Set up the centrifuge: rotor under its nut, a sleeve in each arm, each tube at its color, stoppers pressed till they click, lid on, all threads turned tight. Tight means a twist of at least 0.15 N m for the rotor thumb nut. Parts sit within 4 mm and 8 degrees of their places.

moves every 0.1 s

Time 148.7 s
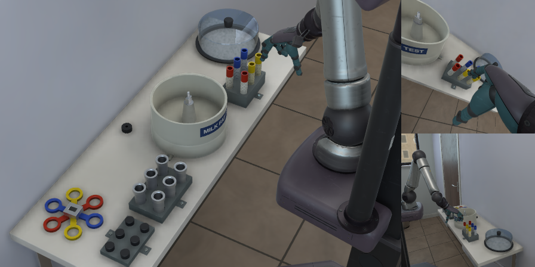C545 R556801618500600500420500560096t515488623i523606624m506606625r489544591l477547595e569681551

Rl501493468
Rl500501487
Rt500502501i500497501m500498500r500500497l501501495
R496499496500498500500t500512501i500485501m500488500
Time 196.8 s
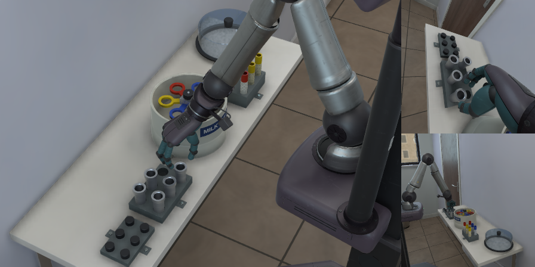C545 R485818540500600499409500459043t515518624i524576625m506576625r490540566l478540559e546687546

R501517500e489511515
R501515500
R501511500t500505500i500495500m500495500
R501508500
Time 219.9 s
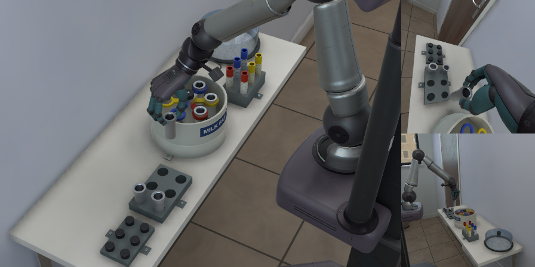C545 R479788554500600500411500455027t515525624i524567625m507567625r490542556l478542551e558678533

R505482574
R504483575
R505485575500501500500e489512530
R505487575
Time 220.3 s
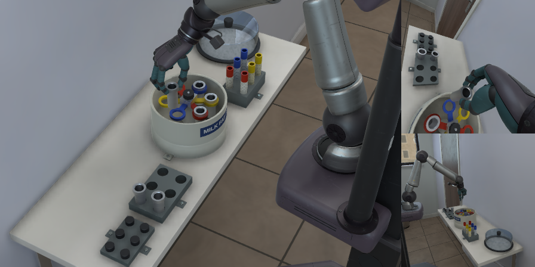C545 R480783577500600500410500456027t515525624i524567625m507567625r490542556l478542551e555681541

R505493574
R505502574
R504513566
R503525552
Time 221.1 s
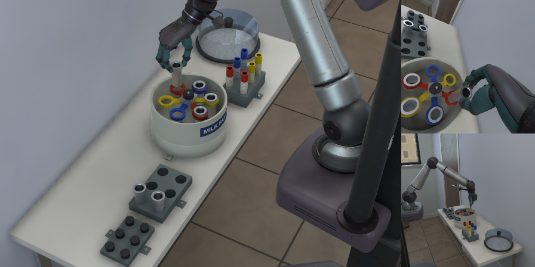C545 R481792606500600499410500456027t515525624i524567625m507567625r490542556l478542551e546693560

R501504500
hold
hold
R501502499502500501500
R502504499503500502500
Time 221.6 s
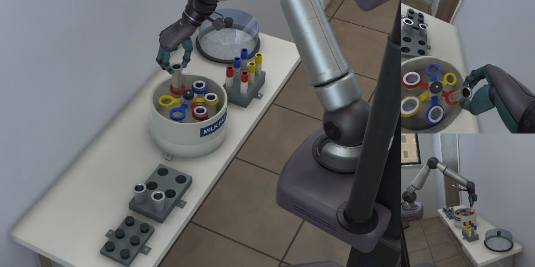C545 R481793606500600500410500456027t515525624i524567625m507567625r490542556l478542551e546694560

R502507499
R502510499
R501515499e500505508
R501521499
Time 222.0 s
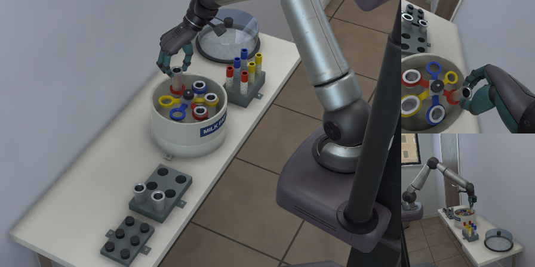C545 R481797606498600502410500456027t515525624i524567625m507567625r490542556l478542551e546694561

R501530500
R501536500
R501533500
R501526499
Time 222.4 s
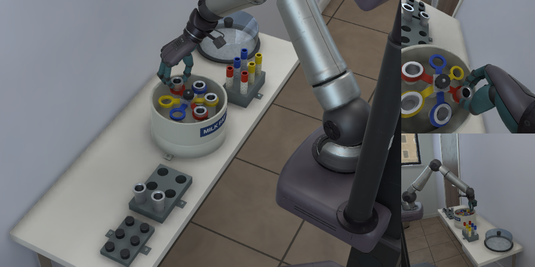C545 R481807606498600502410500456027t515525624i524567625m507567625r490542556l478542551e544698565

R501514499
R501507499
hold
hold
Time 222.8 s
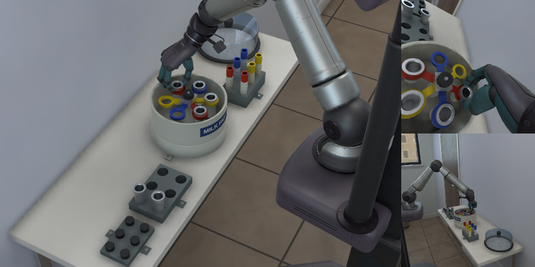C545 R481810606498600502410499456027t515525624i524567625m507567625r490542556l478542551e543699567

hold
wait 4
Ri498493498m499492498r500501500
hold
hold
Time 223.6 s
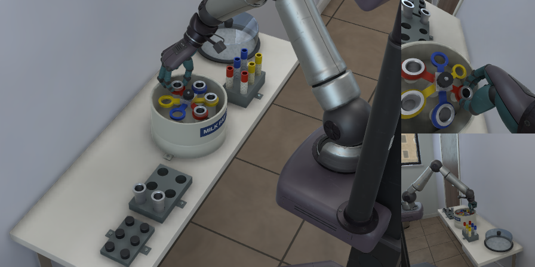C545 R481810606498600502410499456028t515525624i523567625m506567625r490543556l478542551e544700567

hold
hold
hold
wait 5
R501500500t500512498i500495499m500495499
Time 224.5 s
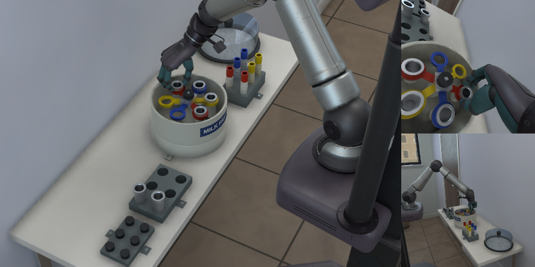C545 R481810606498600502410499456028t515525624i523567625m506567625r490543556l478542551e544700567

R501498500t500503500i500499500m500499500
R501492500t500499500i500502500m500501500
R501483498t500497500i500504500m500504500
R499471492500499500500t500494500i500507500m500507500r500499501l500500501
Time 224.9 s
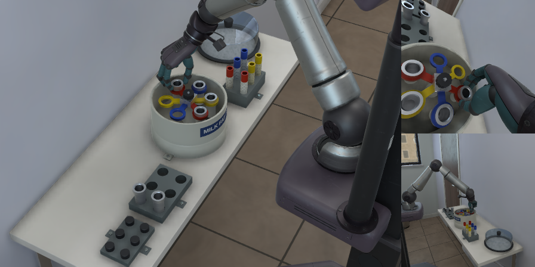C545 R481807606498600502410499456034t515522625i523570625m506570625r490543556l478542551e544699566

R497463483500498500500t500495499m500507500r500498503l500499504
R492467466500496500500m500504500r500499503l500499503
R488476451500495500500t500499500r500499506l501498505e506479472
R484489439500495500500r500499505l500499503e503483473
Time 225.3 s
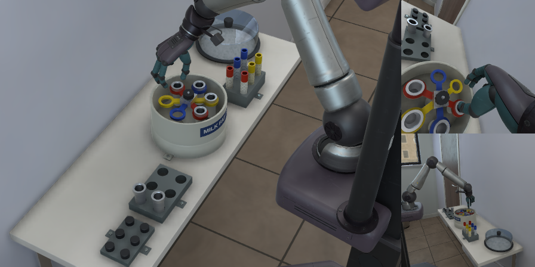C545 R478798596498600502412499453043t515517624i523575625m506575625r490541562l478540556e546692558

R484500434499495499500t500501500r500500504l500500503e501486476
R483507432499495499500t500501500r500500502l500500502
R483511432499494499500r500500502
R483513432499494500500
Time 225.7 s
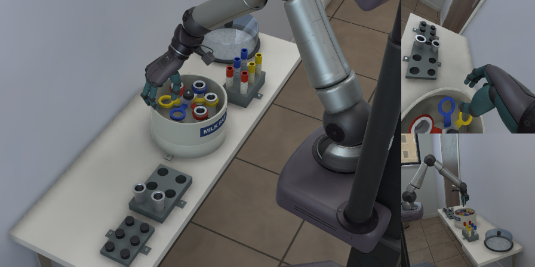C545 R473800575499600501415500448042t515518624i523575625m506575625r490541565l478540558e545689551

R484515432500494500500l501500501
R484515432500495500500r500499501
R484515432500495500500
R484515432499495500500e487503488
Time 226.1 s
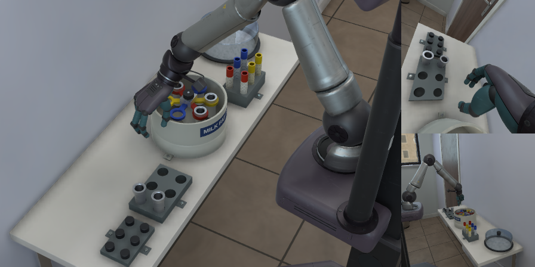C545 R467805553499600501418500443042t515518624i523575625m506575625r490540566l479540559e542688545

R484516433499495500500e485505490
R484517434499495500500e483508491
R485519436499495500500
R487520443499495500500
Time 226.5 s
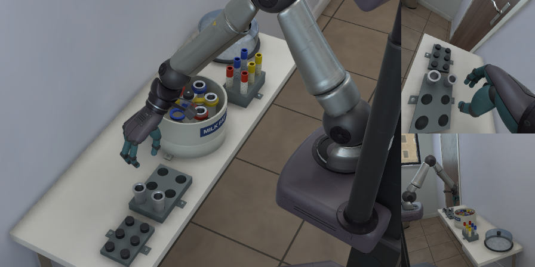C545 R462810533500600500421500438042t515518624i523575625m506575625r490540566l479540559e537690542

R489520453500496500500
R493518468500497500500
R496514480500498500500
R499509490
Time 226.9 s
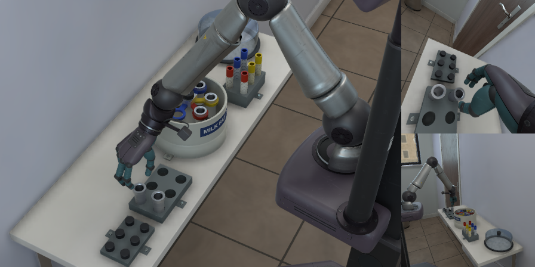C545 R459816522500600500423500436042t515518624i523575625m506575625r490540566l479540559e531693540

hold
hold
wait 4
R502499501
hold
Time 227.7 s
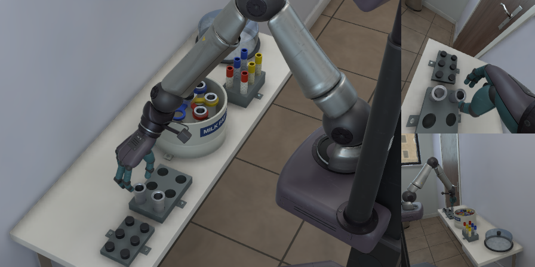C545 R459817522500600500424500436042t515518624i523575625m506575625r490540566l479540559e530694540

hold
R502504501
R501508501
R501514501
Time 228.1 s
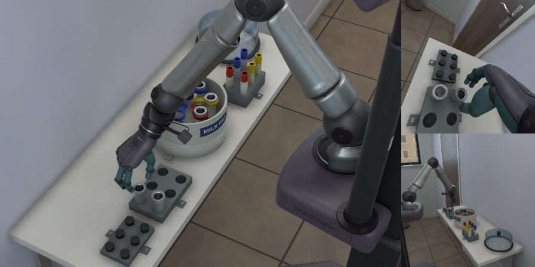C545 R459818522500600500423500436042t515518624i523575625m506575625r490540566l479540559e530695541

R501516500
R502515500
R502511500t500505500i500496500m500495500
R501508501
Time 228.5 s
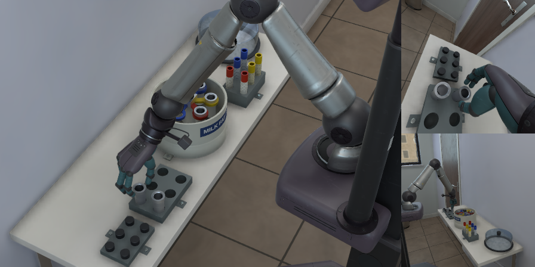C545 R459823522500600500424500436037t515521624i523573625m506573625r490540566l479540559e527698544

R501506500t500505500i500496500m500495500
R501504500t500504500i500496500m500495500
Rt500504500i500496500m500495500
Rt500499500i500495500m501495500
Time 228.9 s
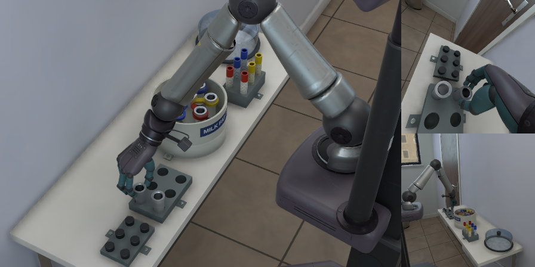C545 R459824522500600500424500436030t515524625i523569625m506567626r490540566l479540559e527699545

Rt500504499i500499500m500499499
Rt501512497i500497499m500497498r500501498l500500499
Rt501519495i499495498m500495497r500500497l500500497
R502498500i499493498m500493498r500500497
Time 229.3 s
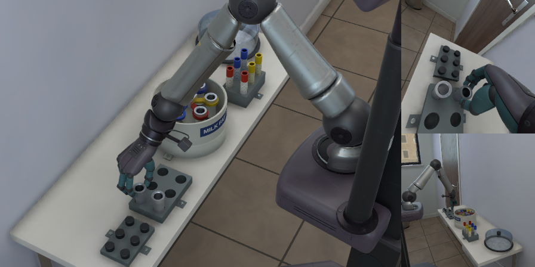C545 R459824522500600500424500436028t515526624i524569625m506568625r490540564l479540557e527699545

R502492500i499491498m500492498r500500497l501500498e504496499
R502482501r500500497l501501498e509490494
R502466502500503500500r500500497l501501498
R504452506500507500500t502516496i499492498r500500497l500500498
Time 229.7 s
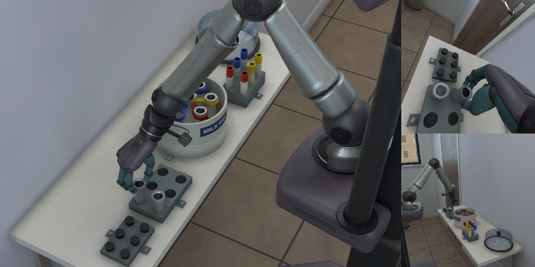C545 R459819522500600500423500436027t515526624i524569625m506567625r490540560l479541554e529696543

R508444516500512500500r500500497l500500498
R512444528500516500500
R518452541500519500500r500501498l500501498
R521460551500520500500
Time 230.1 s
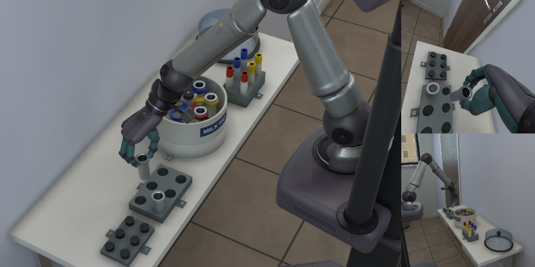C545 R463802531500600500413500450027t515526624i524569625m506567625r491540558l479541552e541686535

R524467557500520500500
R525471560500520500500r499501499l500501499
R526473560500519500500e528488499
R526474561500519500500
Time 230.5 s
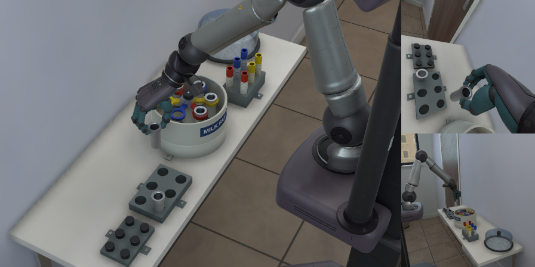C545 R470793549500600500405500470027t515526624i524569625m506567625r490541556l478542551e551680533

R527474561500519500500m499492497r500502499
R527476561500520500500
R526481559500519500500
R524490556500518500500
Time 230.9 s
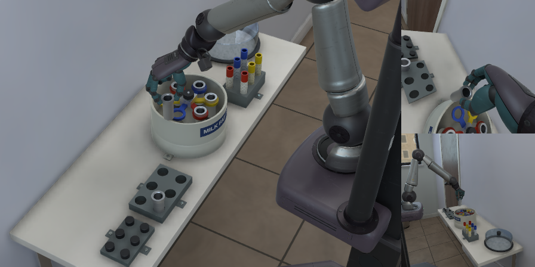C545 R478786568500600500400500491027t515526624i524569625m505567625r490543556l478542551e558678533

R519505546500516499500
R514518533500514499500
R509523519500511500500
R506520509500507500500
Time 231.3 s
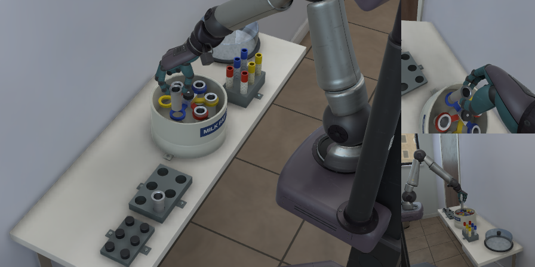C545 R482791579500600499400500505027t515526624i524569625m505567625r490543556l478542551e556679536

R504513503
R502506501501502500500
hold
hold
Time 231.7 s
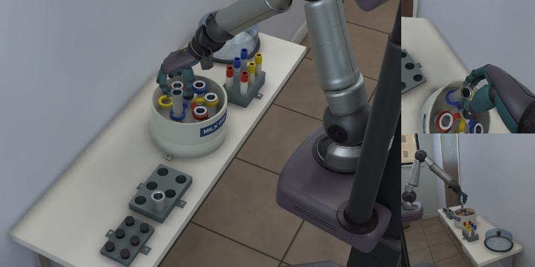C545 R482793579500600500400500508027t515526624i524569625m505567625r490543556l478542551e555680537

hold
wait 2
R502501500500500501500
R502503499501500502500
R502507499
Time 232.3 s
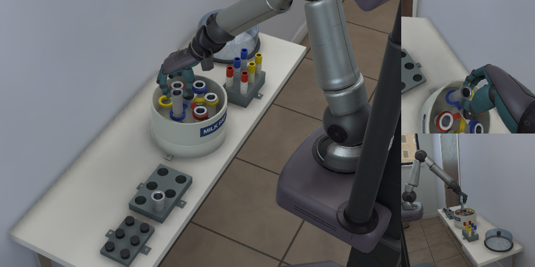C545 R482794579499600501400499508027t515526624i524569625m505567625r490543556l478542551e555680537

R502510499
R502515500
R501521500
R501529500e490511523
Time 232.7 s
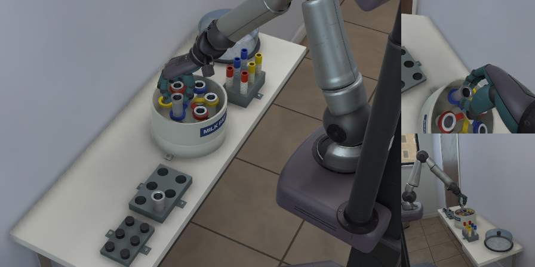C545 R483799579499600501400499508027t515526624i524569625m505567625r490543556l478542551e554681540

R501536499e488514529
R501533499e490514528
R501525499
R501514500
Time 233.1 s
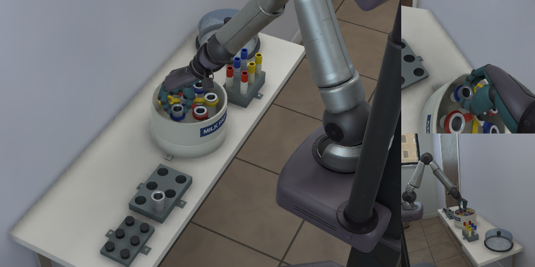C545 R482809579499600501400499508027t515526624i524569625m505567625r490543556l478542551e551685548

hold
R501502500
hold
hold
hold
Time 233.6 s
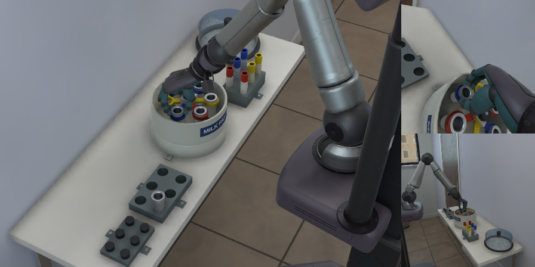C545 R482810579498600501400498508027t516526624i524569625m505567625r490543556l478542551e550686550

Ri498491498m501493498
Rt501508498i499495499m500496499
R501499500t499500500i501500500m499500500
R501495500t500498500i501502500m499502500
R501486500t500497500i500505500m500505500
